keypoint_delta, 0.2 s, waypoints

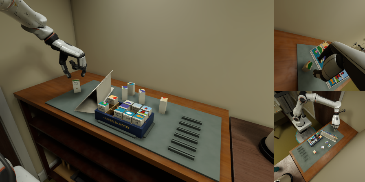R -320 308 763, 1 100 -1, 92 0 40, 28, tips 21 32 176, 22 101 178, 9 62 105, -14 57 94, -31 56 85. Base. Camera 436, 2 46 89, 100 -5 0

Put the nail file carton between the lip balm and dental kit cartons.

R486518519495499500505499499t500500500i500500500m500500500r500500500l500500500 B500500500
